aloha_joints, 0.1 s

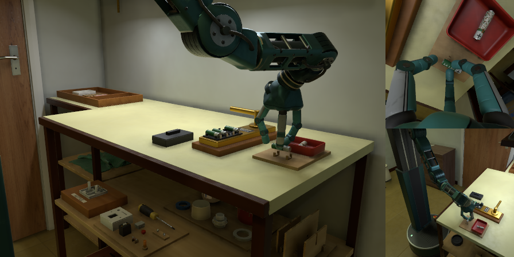R joints 13 35 55 43 -101 70, 561 -20 47, 8 8 -99, 16 -99 -7, 25, tips 0 -37 153, 11 6 152, -11 6 151. Torso joints 736. Base. Camera -121 -524 288, 60 76 -24, 78 -62 0
[0.225, 0.607, 0.953, 0.749, -1.756, 1.226, 0.17, 0.000, -0.037, 0.153, 0.011, 0.006, 0.152, -0.011, 0.006, 0.151, 0.736, 0.000, 0.000, 0.000]

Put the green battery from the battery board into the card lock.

[0.159, 0.569, 1.116, 0.772, -1.805, 1.383, 0.16, 0.000, -0.037, 0.153, -0.010, -0.006, 0.137, 0.010, -0.006, 0.137, 0.736, 0.000, 0.000, 0.000]
